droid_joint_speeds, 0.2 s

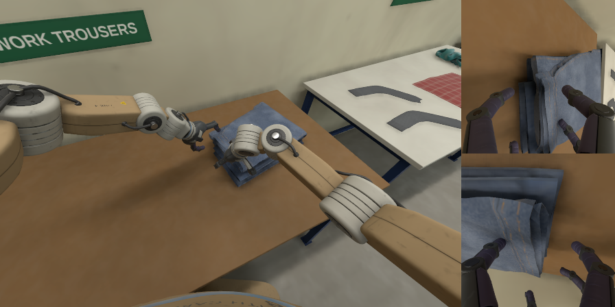R joints 51 -10 -45 54 -38 -62 -42, 543 28 879, 47 20 -86, -57 81 -12, 105, tips 0 -60 146, 0 62 147. L joints 87 17 -116 69 -26 -10 -87, 609 115 910, 56 -33 -76, 45 -65 61, 76, tips 0 46 146, 0 -46 146. Torso joints 548. Base. Head 3 49. Camera 98 5 1414, 66 4 -75, 6 -100 0

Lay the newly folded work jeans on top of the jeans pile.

[0.04, -0.02, 0.19, 0.14, -0.23, -0.21, 0.09, 0.21, 0.000, 0.006, 0.002, 0.000, 0.000, 0.000, 0.00, 0.00, 0.00, 0.01, 0.00, 0.00, 0.00, 0.40, 0.000, 0.000, 0.000, 0.000, 0.000, 0.000, 0.000, 0.000, 0.000, 0.00, 0.00, 0.00]
